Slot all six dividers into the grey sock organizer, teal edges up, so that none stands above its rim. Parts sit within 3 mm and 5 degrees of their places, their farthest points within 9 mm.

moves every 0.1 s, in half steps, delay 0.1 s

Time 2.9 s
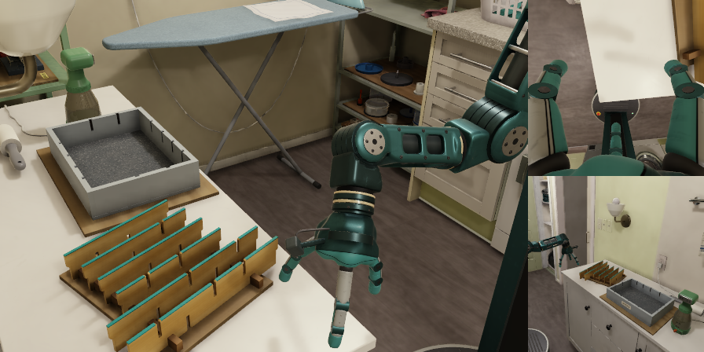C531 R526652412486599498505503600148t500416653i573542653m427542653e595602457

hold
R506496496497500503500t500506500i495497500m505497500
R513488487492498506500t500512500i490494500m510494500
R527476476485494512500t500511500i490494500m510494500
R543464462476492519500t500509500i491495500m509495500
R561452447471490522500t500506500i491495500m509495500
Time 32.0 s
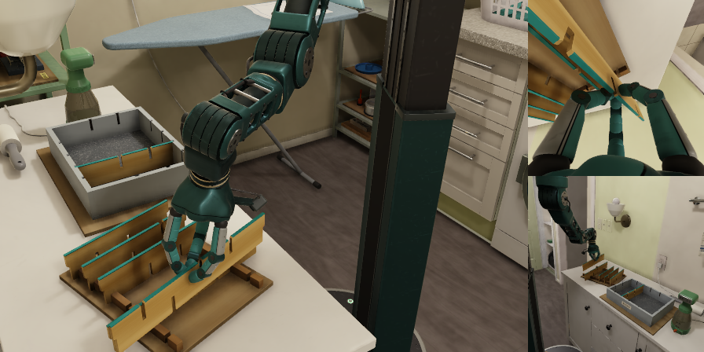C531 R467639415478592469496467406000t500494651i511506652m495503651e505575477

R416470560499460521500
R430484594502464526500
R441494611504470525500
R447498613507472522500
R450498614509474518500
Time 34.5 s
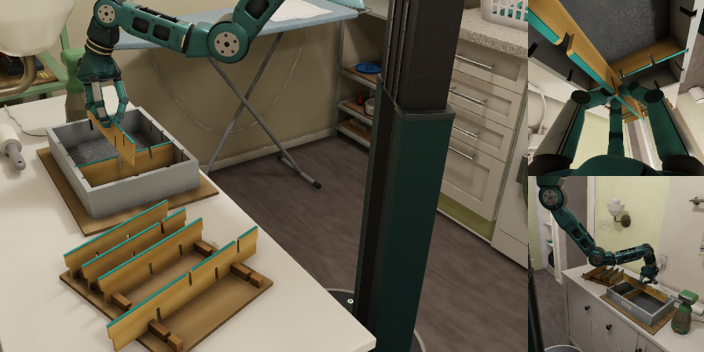C531 R411637539514591461587470461000t500494651i511506652m495503651e482590545

hold
hold
hold
R501504498503500499500
R501510496503500497500
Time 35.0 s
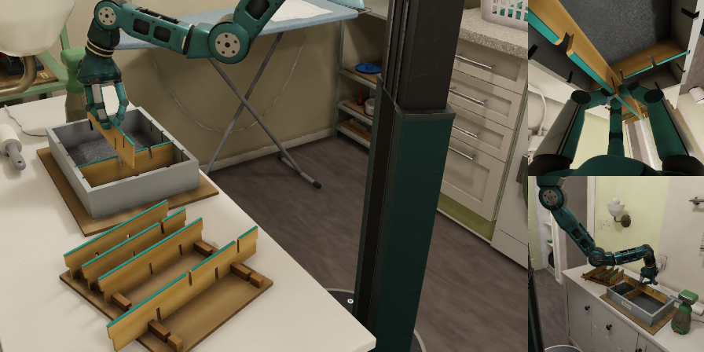C531 R411638539514591461587470461000t500494651i511506652m495503651e483590545

R501512498501500496500
R499512502
R499510504
R497504503
R499506502
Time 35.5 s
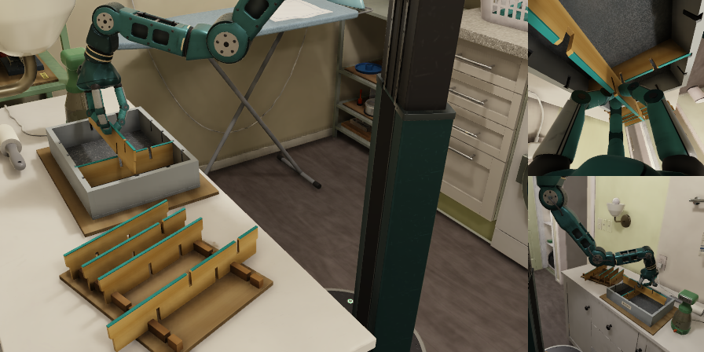C531 R411641539516591462586469461000t500494651i511506652m495503651e482590545

R501510498501500503500
R501520498503500503500
R501528498
R503528499
R500524500
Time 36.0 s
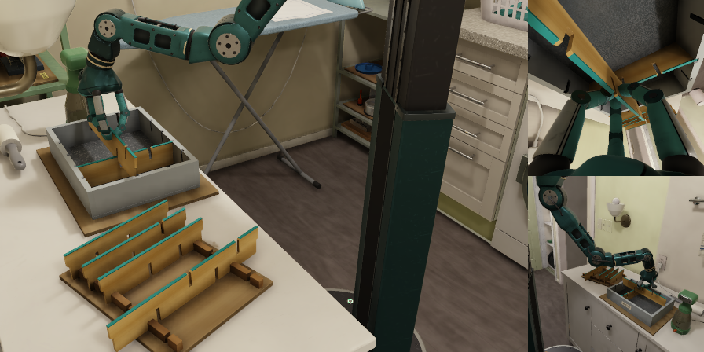C531 R411645539514592463587470460000t500494651i511506652m495503651e483591544

R500518500
R500512500
R500510500
R500508500
hold
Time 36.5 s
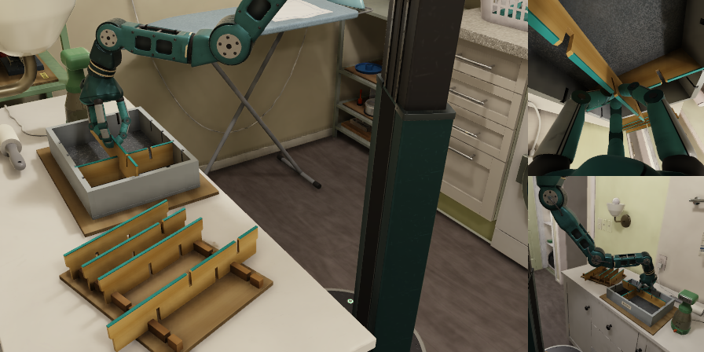C531 R411649539514592463587470460000t500494651i511506652m495503651e483591544

hold
hold
R500502500503500497500
R498504499504500493500
R497510497505500491500
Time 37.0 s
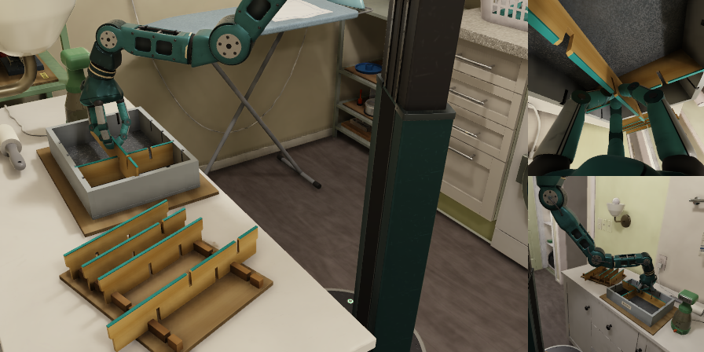C531 R411650539515592464587470460000t500494651i511506652m495503651e483591544

R497516497505500491500
R499520497504500493500
R500524500
R500522500
R500518500
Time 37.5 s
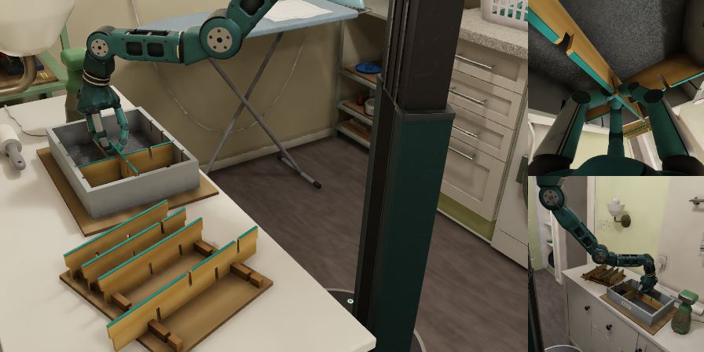C531 R411655538522592467584466459000t500494651i511506652m495503651e478587543

R500516500
R500514500
R500516500501500498500
R501514498
R503508499
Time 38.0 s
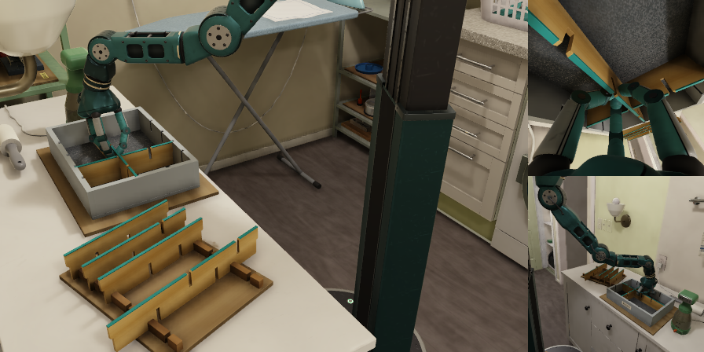C531 R410656538521592467584466459000t500494651i511506652m495503651e477586543

R503504499
R503502499
hold
hold
Rt500521485i469482475m527485475
Rt500506494i484491488m512493489
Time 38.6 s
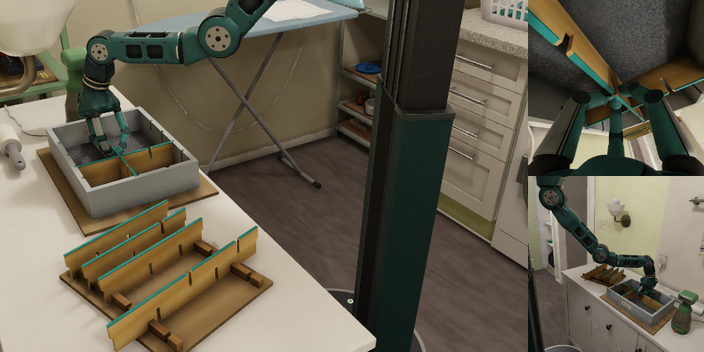C531 R410656538522592468584465459000t500494651i511506652m495503651e477587543

Rt500489500i502501498m492504499
Rt500483502i509505501m485509502
Rt500483503i510506502m483510503
Rt500490502i509505502
Rt500497500i504502500m496502500
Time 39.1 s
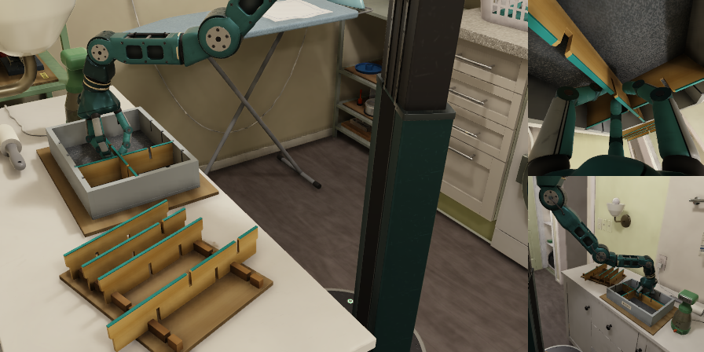C531 R411656538522592467584465459031t500476653i520512653m479512653e478587543

hold
Rt500501500i499500500
Rm501499500
R500496500
R500492500
R500488500
R500484500
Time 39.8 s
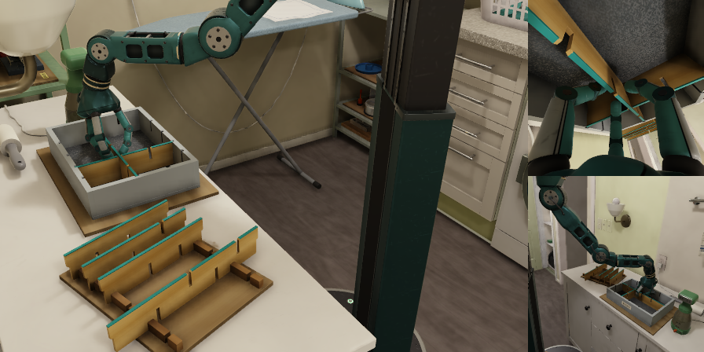C531 R411655538522592467584466459030t500476653i521512653m479512652e478587543

R501472498
R503454492501502504500
R509450474506504515500
R523462446509508529500
R532474424510512539500
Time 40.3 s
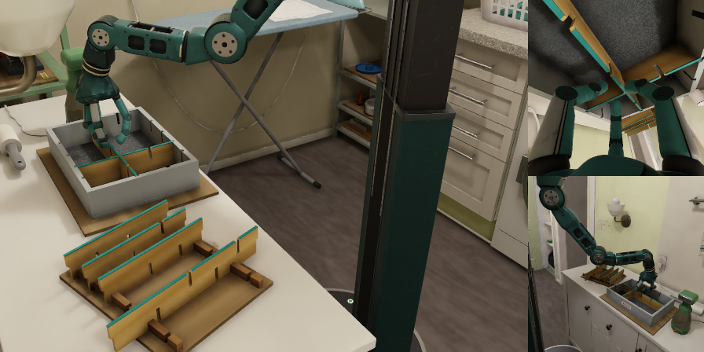C531 R411645534513594470586474456030t500476653i521512653m480512652e488594539

R541482406508514545500
R548486392507514549500
R549492388502514543500
R549498388498512535500
R548500390494510523500
